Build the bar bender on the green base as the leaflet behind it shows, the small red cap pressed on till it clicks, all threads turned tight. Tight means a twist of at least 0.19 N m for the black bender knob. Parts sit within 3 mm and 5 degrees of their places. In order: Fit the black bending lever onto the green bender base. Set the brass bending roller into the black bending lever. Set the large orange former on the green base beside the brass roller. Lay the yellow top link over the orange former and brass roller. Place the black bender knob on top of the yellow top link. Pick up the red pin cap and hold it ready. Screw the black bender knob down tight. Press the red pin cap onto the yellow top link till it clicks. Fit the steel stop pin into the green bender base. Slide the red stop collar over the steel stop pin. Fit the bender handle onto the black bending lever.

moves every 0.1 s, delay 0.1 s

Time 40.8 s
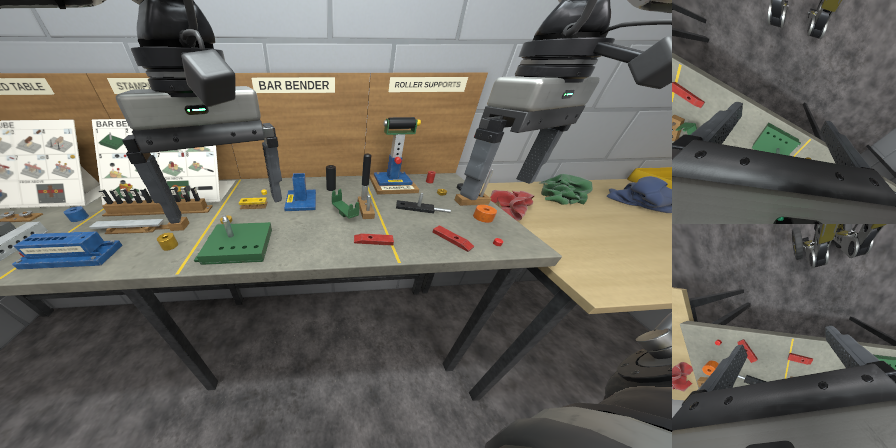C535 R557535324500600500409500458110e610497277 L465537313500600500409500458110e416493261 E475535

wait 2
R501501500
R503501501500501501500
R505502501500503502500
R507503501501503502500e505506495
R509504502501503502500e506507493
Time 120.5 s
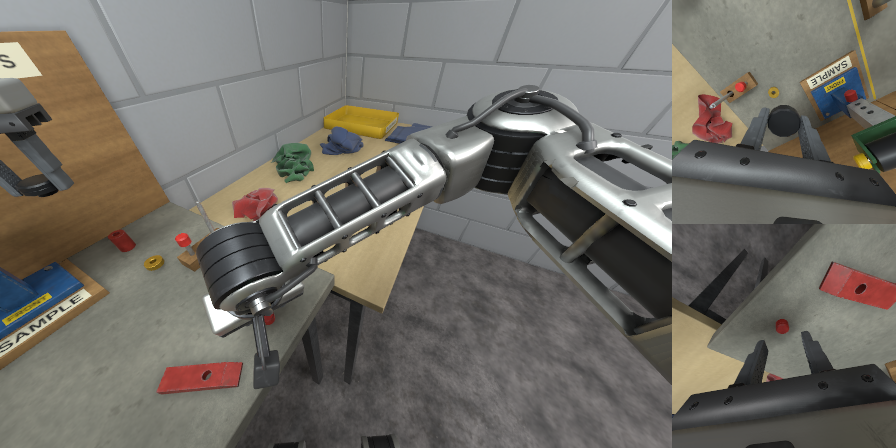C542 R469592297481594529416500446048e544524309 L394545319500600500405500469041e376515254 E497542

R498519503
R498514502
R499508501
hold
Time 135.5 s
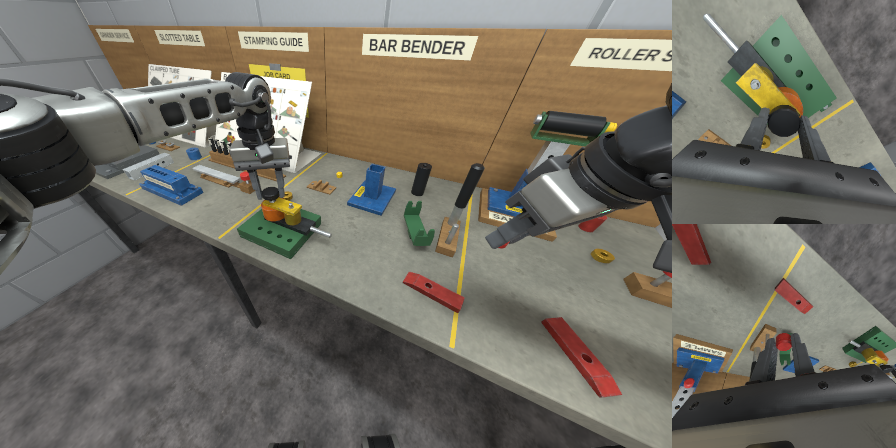C542 R560560309489594532405500468021e627524256 L460579363500600500400500501041e425522301 E497542

L500501500500528499500
hold
hold
hold
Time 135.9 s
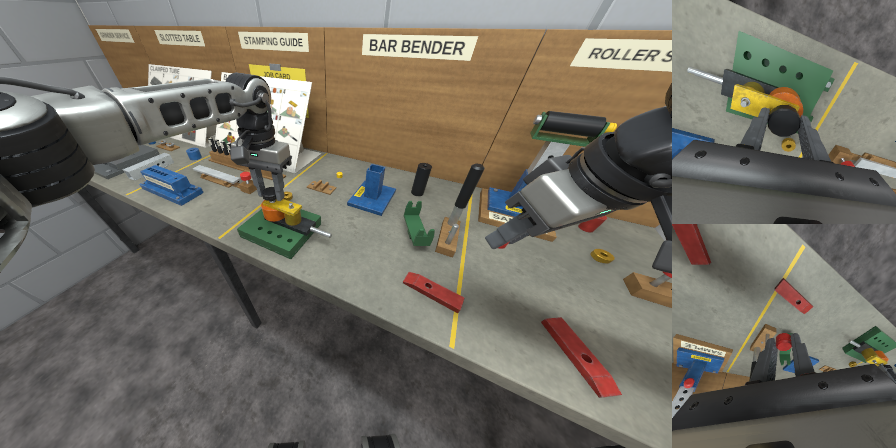C542 R560560309489594532405500468021e627524256 L460579363499600500406500535041e425522301 E497542

L499501500499500499510
hold
hold
hold
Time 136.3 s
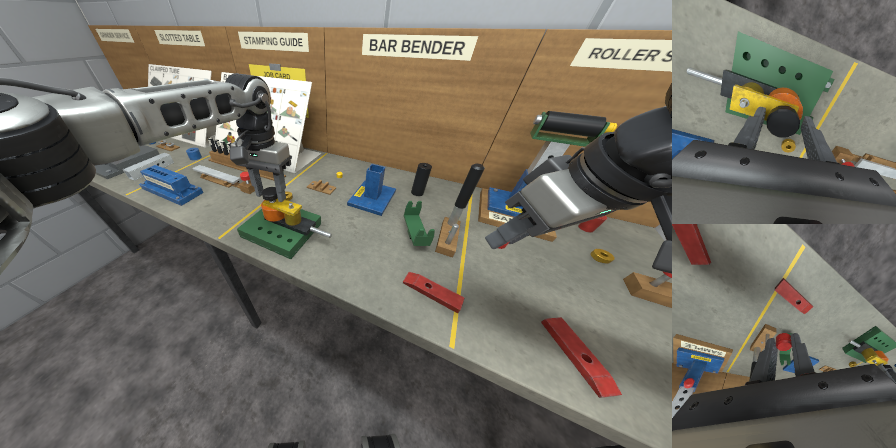C542 R560560309489594532405500468021e627524255 L460579363500600499406500535051e425522301 E497542

L501500500500488500500
L501500500500466500500
L500500500500450501500
L500499500500445501500
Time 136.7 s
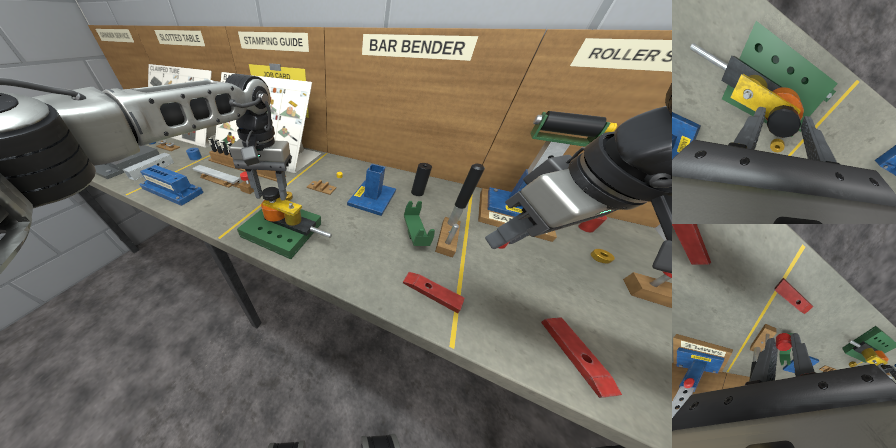C542 R560560309489594532405500468021e627524255 L460579363500600499400500492051e425522301 E497542

L500499500500445500500
L500500500500445500500
L500500500500445501500
L500500500500445501500
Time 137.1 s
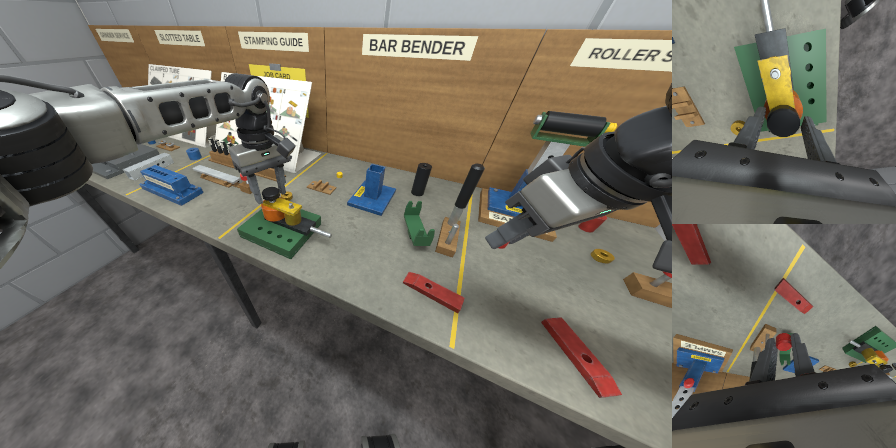C542 R560560309489594532405500468021e627524255 L460579363500600499438499422051e425521301 E497542

L500500500500445500500
L500500500500445500500
L500500500500445501500e501495499
L500500500500445501500
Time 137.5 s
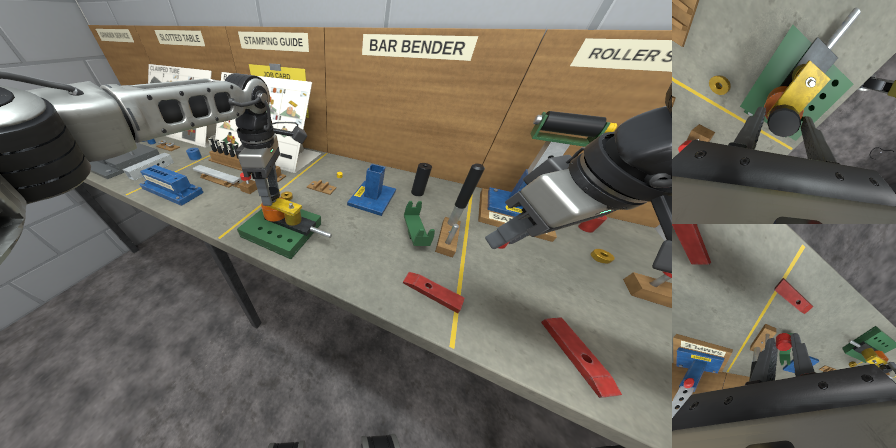C542 R560560309489594532405500468021e627524255 L460579363500600499515499401051e425520301 E497542

L500500500500445501500
L500500500500445500500
L500500500500445500500
L500500500500445501500
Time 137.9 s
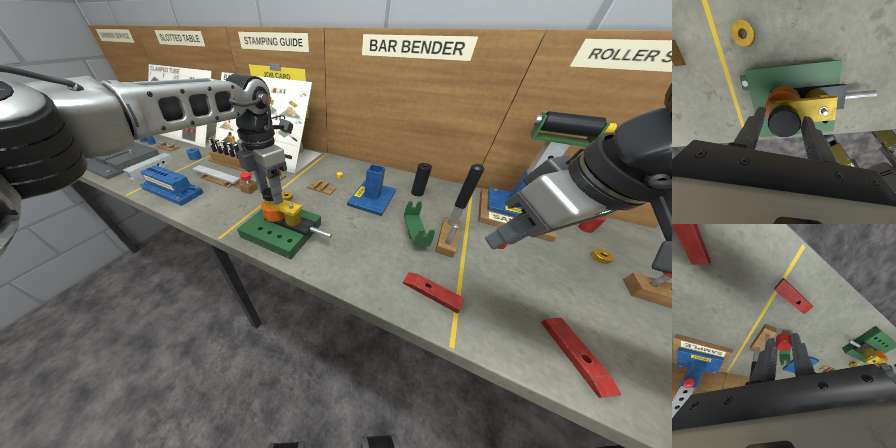C542 R560560309489594532405500468021e627524255 L460579363500600499583499444051e425519301 E497542

L500500500500445501500e502494499
L500500500500445500500
L500500500500445500500
L500500500500445501500
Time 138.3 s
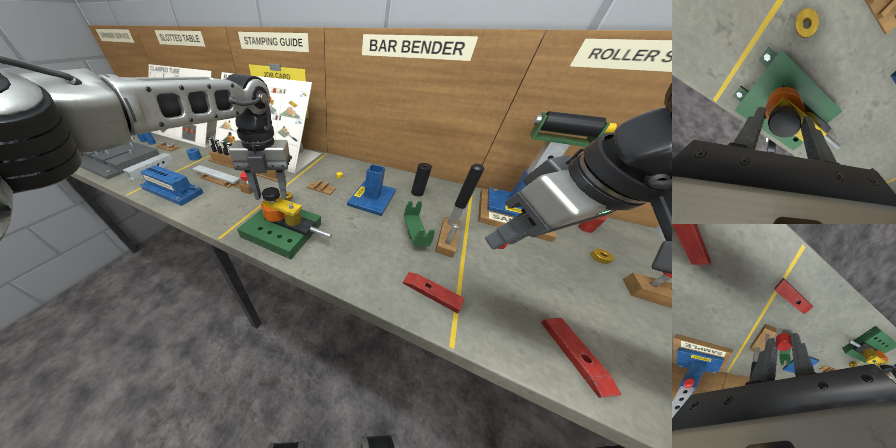C542 R560560309489594532405500468021e627524255 L460579363500600499597500523051e426517300 E497542

L501500500500445501500
L501500500500445500500
L500500500500445500500
L500500500500445500500e503493499
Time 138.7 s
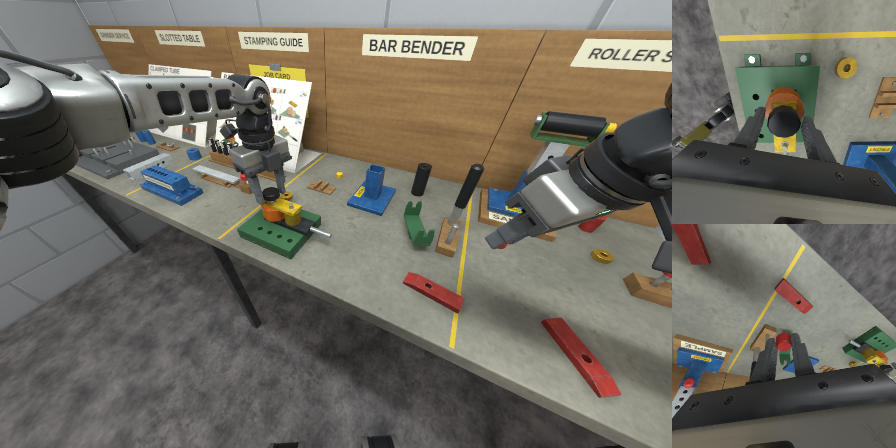C542 R560560309489594532405500468021e627524255 L460579363500600500550500587051e427516300 E497542

L500500500500445501500
L500500499499445501500
L500500500500445500500
L500500500500445500500
